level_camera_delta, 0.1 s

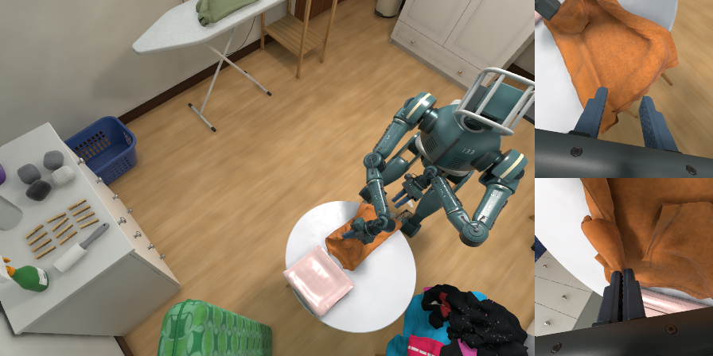R 389 1365 430, -60 80 1, 60 45 -66, 2. L 642 1336 586, -59 71 -38, 8 52 85, 38. Base. Camera 2134, 2 88 47, 100 -2 0

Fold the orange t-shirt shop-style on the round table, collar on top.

R507507491502499505498 L500500500 B500500500
